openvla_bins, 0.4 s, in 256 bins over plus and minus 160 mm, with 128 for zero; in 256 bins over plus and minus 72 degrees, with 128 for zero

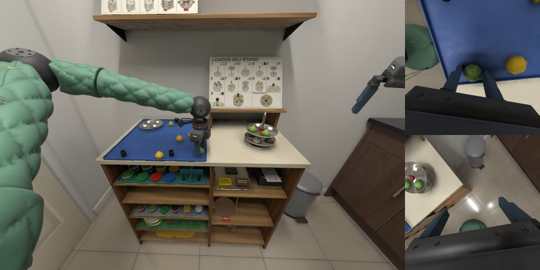R 469 -58 338, 16 67 72, 88 23 -41, 110. L -10 72 639, 0 87 49, 37 -46 81, 46. Base. Camera 398, 0 -87 -49

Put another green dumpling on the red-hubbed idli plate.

128 128 128 128 128 128 255 128 127 128 128 128 128 97 128 128 128
